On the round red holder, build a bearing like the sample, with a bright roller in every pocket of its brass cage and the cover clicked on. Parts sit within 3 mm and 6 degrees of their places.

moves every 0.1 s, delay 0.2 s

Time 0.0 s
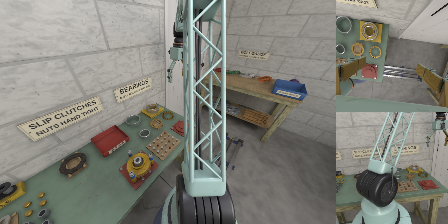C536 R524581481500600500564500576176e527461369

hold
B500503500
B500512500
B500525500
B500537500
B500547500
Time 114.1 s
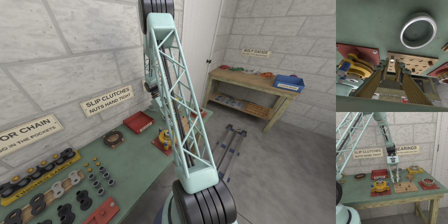C536 R514647417549577459564500577014e493483390

hold
R500499500
R500492499
R501483500
R507472505
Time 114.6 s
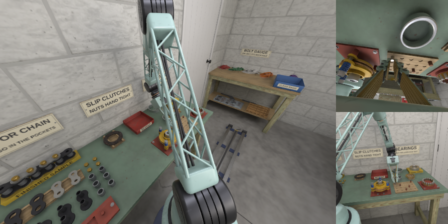C536 R514646417549577459564500577013e493483389

R515467512
R527474522
R537488530
R544498536
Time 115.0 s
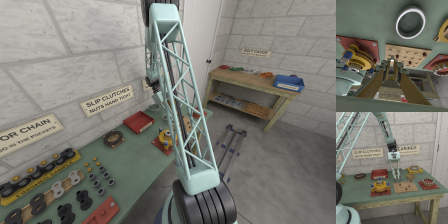C536 R519634422548578459564500577013e499477385

R546501536
R545501536
R545501535
R544501536
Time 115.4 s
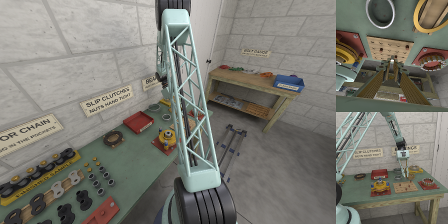C536 R537634436547577457565502576013e510482393

R545502536
R545502536
R545502535
R544502536
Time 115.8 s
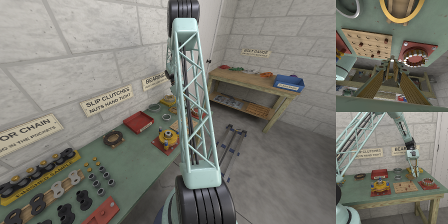C536 R555634451547577457565502576013e521489400

R544501536
R542501533
R537502529
R527502521
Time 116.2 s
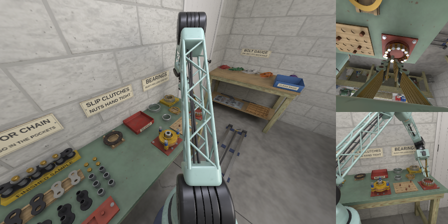C536 R573634465547577457565502576013e531497407

R518501514
R509500507
hold
hold
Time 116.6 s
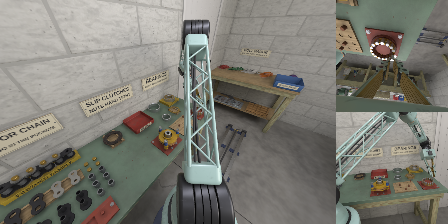C536 R581634471548577458565501576013e536501410

hold
R500503501
R500507501
R500510500
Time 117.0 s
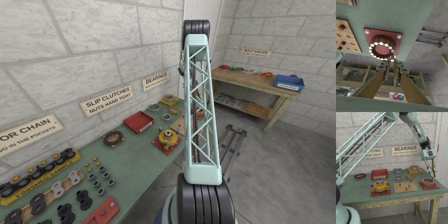C536 R581634472549577459564500577013e535501410

R499512500
R499513500
R500512500
R500509500
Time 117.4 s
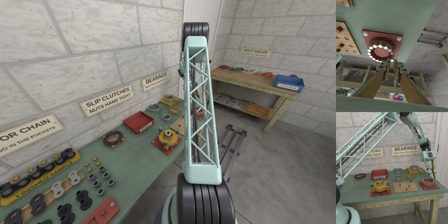C536 R581639472549577459564500577013e535504412

R500506500501500500510
R500503500500500500508
R500501500
hold
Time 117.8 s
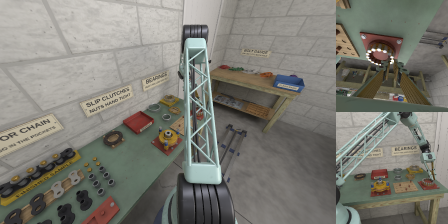C536 R581642472549576459564500577020e535505413

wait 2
R500492500
R497485499501500501540
R484484494503500503540
R469490488505500506540
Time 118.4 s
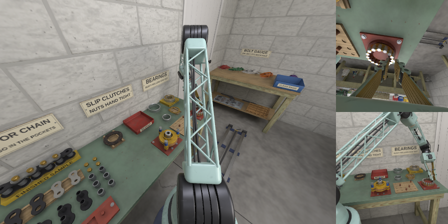C536 R581640471549576458564500577021e535504412

R456496484507500508540
R452498482508500510540
R449500482508501511539
R448500481508501512500
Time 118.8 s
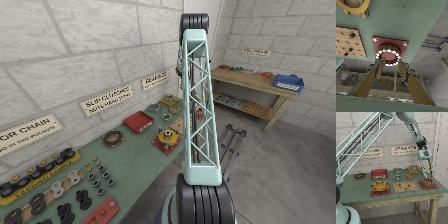C536 R568637467543583465564499577065e529491402

R448501482508501512500
R448500481508501512500
R448501482508501512500
R448501481508501513500
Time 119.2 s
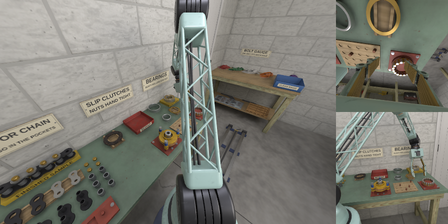C536 R547637459532592476564498577097e523479391

R449500481508501513500
R449500481508501513500
R448500481508500513500
R449502482507500512500
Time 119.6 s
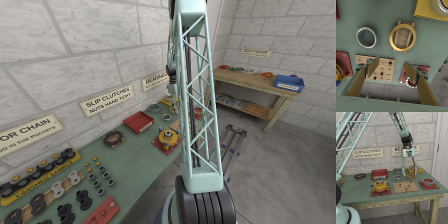C536 R526637451518597487564498577097e518469379

R454504484506500511500
R462508486505501510500
R476512491503501508500
R489513495501500505500
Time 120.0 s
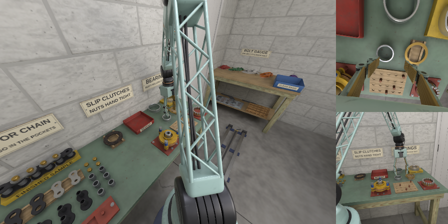C536 R506638444506600498564498577097e513463371

R497510499500500503500
hold
hold
hold
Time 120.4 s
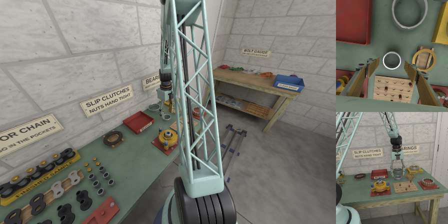C536 R501643442501600500564500576097e513464372

R499506501
R499512501
R499514501
R500510500
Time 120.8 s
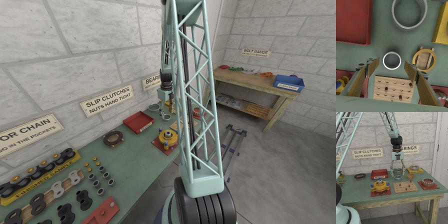C536 R501644443500600500564500576097e513465374

R500506500
hold
hold
R500500500500500500472
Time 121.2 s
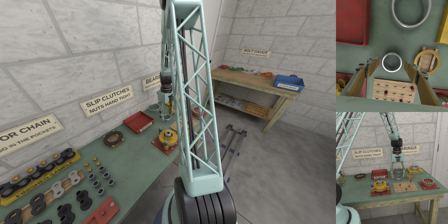C536 R501648443500600500564500576097e512467376

hold
R500500500
hold
hold
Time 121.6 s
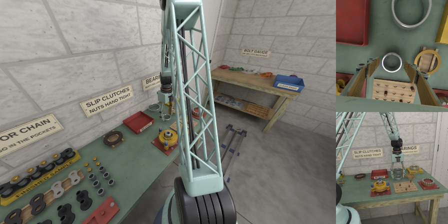C536 R501648443500600500564500576084e512467376

hold
R500498500
R500491500
R501481500
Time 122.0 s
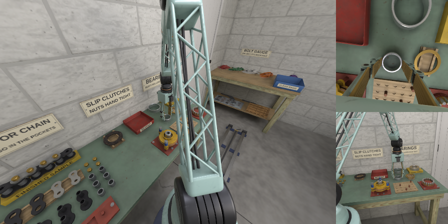C536 R501648443500600500564500576078e513467376

R506468501
R514461504
R531468508
R546483512
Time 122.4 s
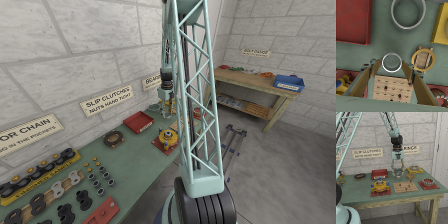C536 R504637443500600500564500577078e515461369

R555496514
R557499514
R557500515
R556500515
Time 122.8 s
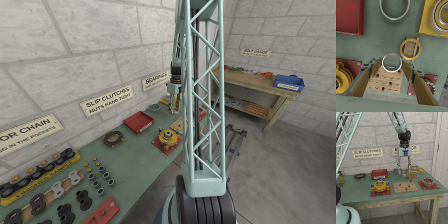C536 R524632448498600499564502577078e527461369

R556500514
R556501515
R557501514
R556501515
